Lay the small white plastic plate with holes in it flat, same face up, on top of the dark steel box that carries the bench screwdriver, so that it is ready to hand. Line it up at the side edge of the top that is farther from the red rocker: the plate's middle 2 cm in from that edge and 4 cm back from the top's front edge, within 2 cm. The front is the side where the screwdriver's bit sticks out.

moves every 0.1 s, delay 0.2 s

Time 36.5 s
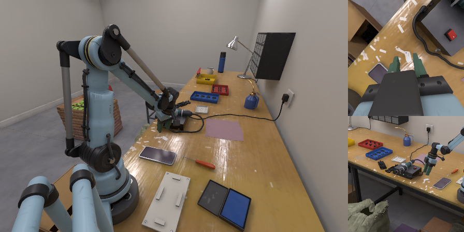C530 R486613408477594526574500567038

hold
hold
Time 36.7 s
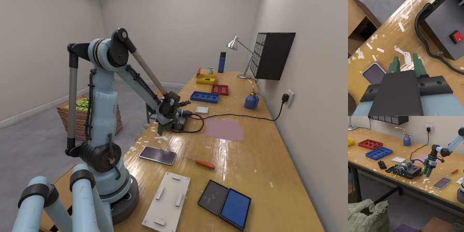C530 R486616408477594526573499568038

R500501500
R500507501
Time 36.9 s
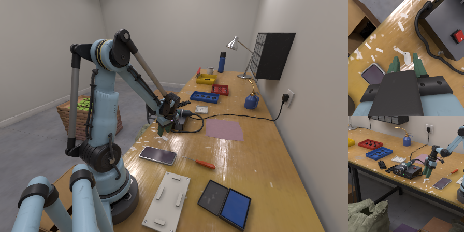C530 R486616408477594525573499568038

R500513502
R500514502500499500500
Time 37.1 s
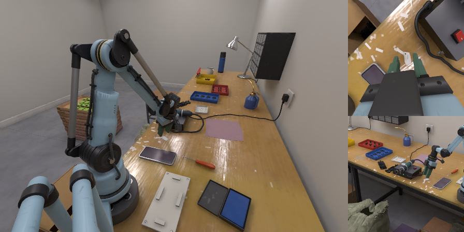C530 R486617408477594525573499568038

R500513501500499500497
R500510500
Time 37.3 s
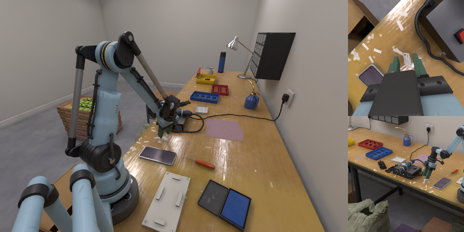C530 R486620408477594525573499568038

R500507500
hold
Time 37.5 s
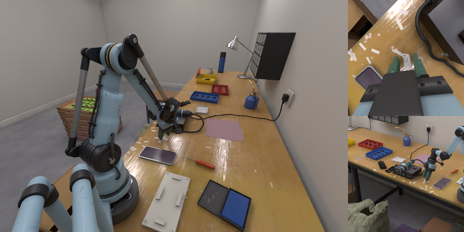C530 R486623408477594525573499569038

hold
R500500500500500500497
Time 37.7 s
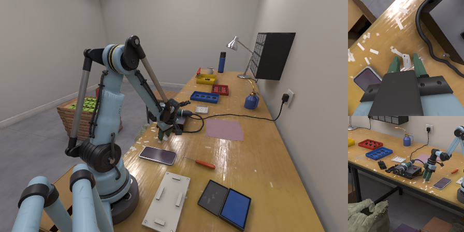C530 R486624408477594525573499569035

hold
R500500500500500500497
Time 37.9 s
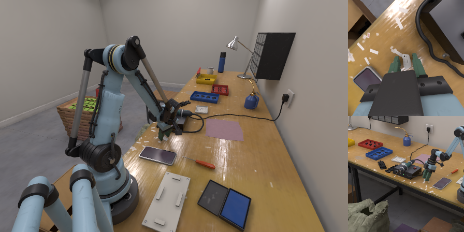C530 R486624408477594525573499569032

hold
R500500500500500500497
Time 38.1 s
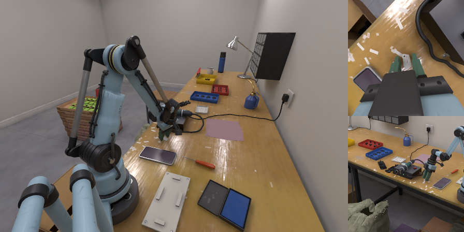C530 R486624408477594525573499569029

hold
R500500500500500500497
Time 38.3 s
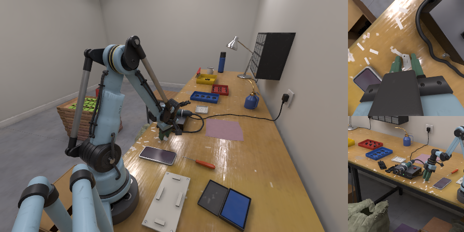C530 R486624408477594525573499569026

hold
R500500500500500500497
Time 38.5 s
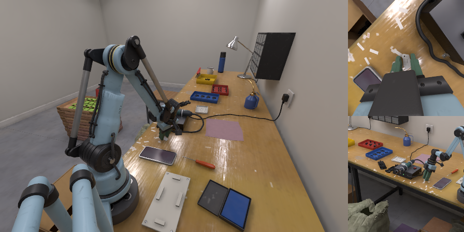C530 R486624408477594525573499569023

hold
R500500500500500500497
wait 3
R500487500
R501472502500501500500
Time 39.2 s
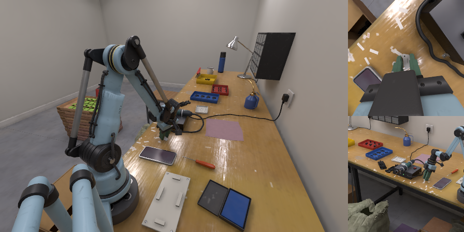C530 R486624408477594525573499569021

R503455509500506500500
R505446518500512500500
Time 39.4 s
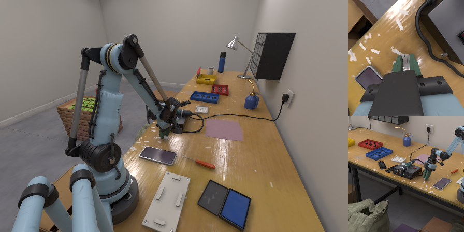C530 R486618408477594525573500568021

R509446530500520500500
R513454542500526500500
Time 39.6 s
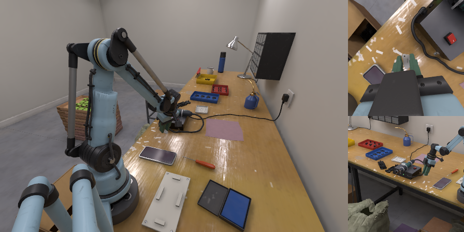C530 R487607412479594527578500562021

R516466553500529501500
R518479559501530500500
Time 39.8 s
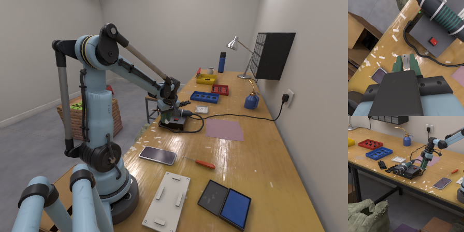C530 R490597420484594530588500548021

R519490563501530500500
R519498565501530500500
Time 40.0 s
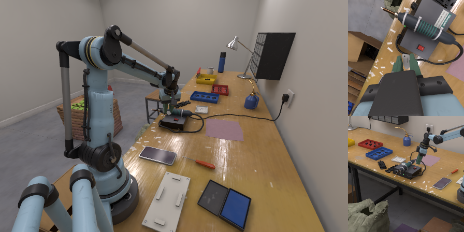C530 R493592432490594532596500528021

R520506564501530500500
R519513561501529500500
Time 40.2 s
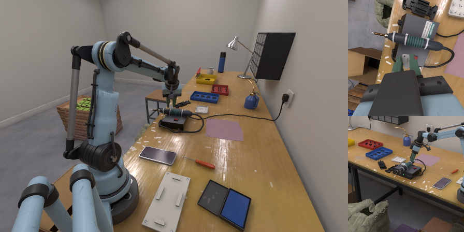C530 R497592445497594533600500507021

R515521551501524499500
R511525537501517499500
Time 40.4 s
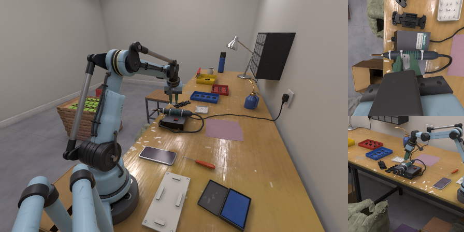C530 R501594458504594533599500486021

R507525522501509500500
R503522511
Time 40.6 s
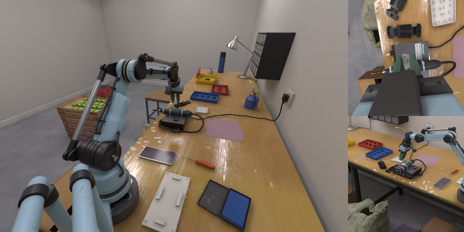C530 R503599466509594533597500474021

R501514504500501500500
hold
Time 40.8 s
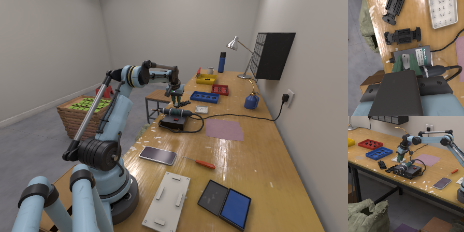C530 R504603468510594533596500471021

hold
hold
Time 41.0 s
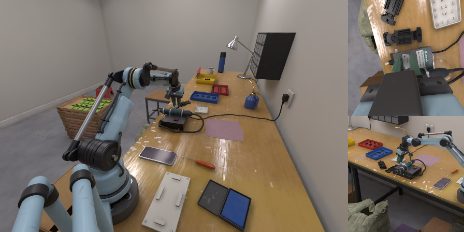C530 R504605468510594532596500471021

R499507500500499500500
R498514501
R498516501500498500500
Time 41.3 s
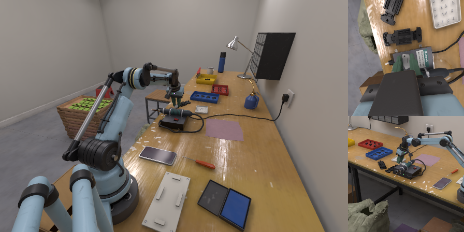C530 R504605468510594532596500471021

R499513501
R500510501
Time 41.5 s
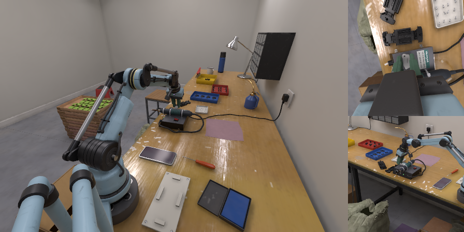C530 R503608469510594533596500471021

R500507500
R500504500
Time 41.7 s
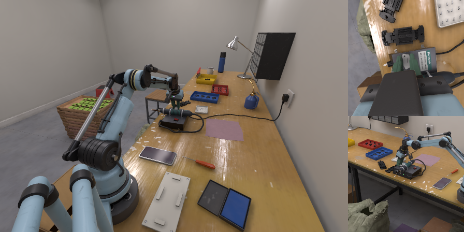C530 R503611469509594533596500473021

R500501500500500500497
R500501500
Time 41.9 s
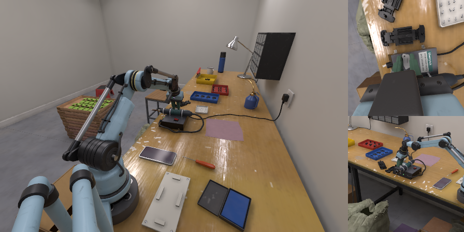C530 R503612469509594533596500473019

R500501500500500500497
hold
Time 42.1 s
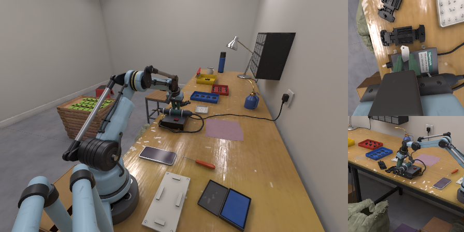C530 R503612469509594533596500473019

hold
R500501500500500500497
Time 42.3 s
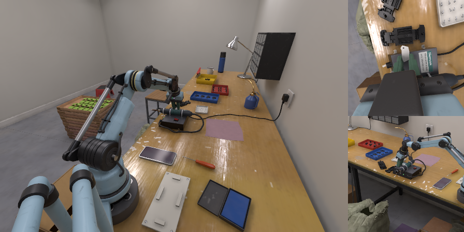C530 R503612469509594533596500473017

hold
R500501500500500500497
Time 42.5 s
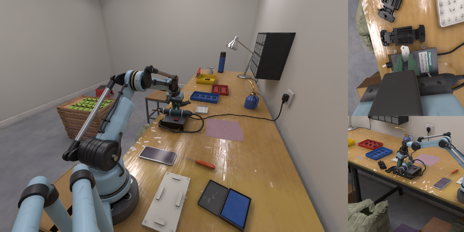C530 R503612469509594533596500473013

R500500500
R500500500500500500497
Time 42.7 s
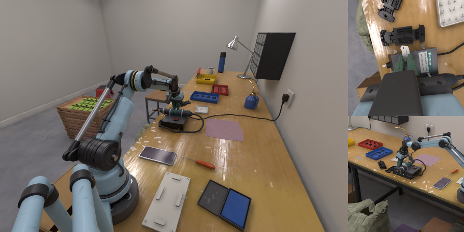C530 R503612469509594533596500473010

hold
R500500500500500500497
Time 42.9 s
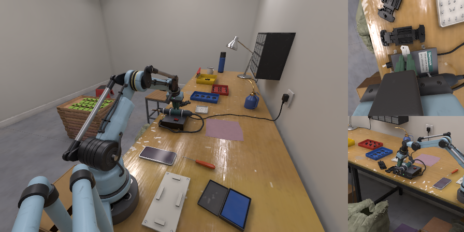C530 R503612469509594533596500473004

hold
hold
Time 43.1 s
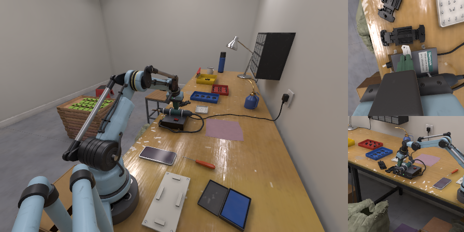C530 R503612469509594533596500473000

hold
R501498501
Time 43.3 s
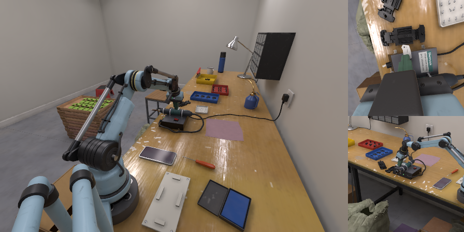C530 R503612469509594533596500473000

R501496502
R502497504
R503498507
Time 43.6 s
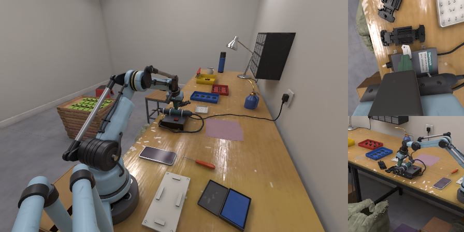C530 R503612469509594533596500473000

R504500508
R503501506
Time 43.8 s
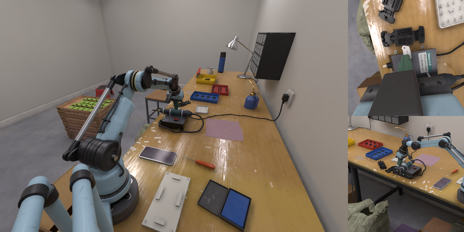C530 R504611470509594533596500473000

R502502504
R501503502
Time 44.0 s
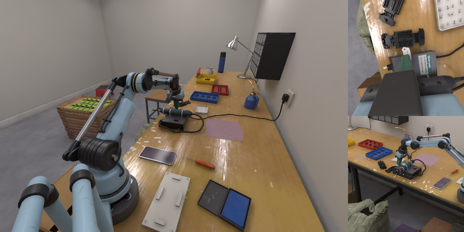C530 R505611472509594533596500473000

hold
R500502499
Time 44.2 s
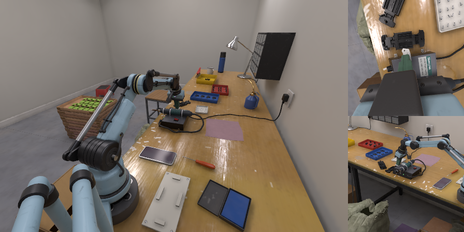C530 R505611472509594533596500473000

R499502498
R498502496
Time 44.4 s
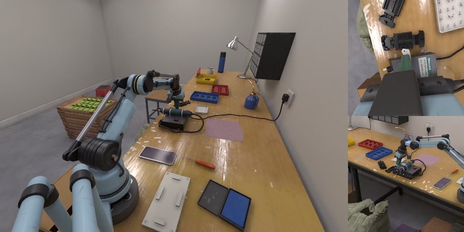C530 R505612472509594533596500473000

R497502494
R496502492
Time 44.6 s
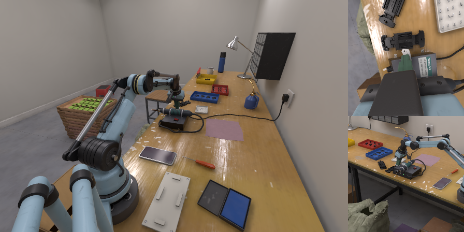C530 R505612472509594533596500473000

R495502491
R494502491
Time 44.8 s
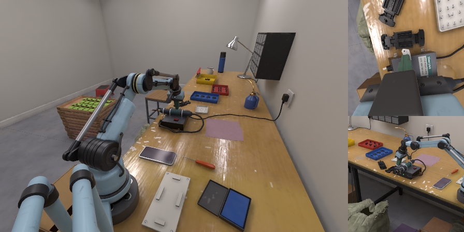C530 R504611471509594533596500473000

R495502492
R496502494
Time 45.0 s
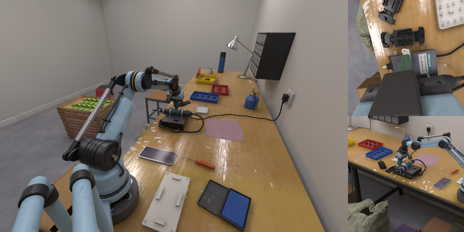C530 R503611469510594533596500473000

hold
R499502498
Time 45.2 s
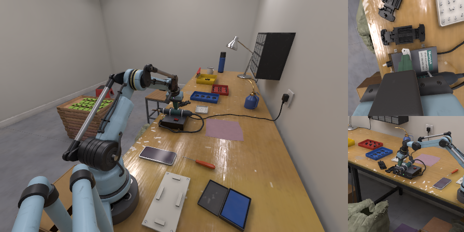C530 R502611468509594533596500473000

hold
hold
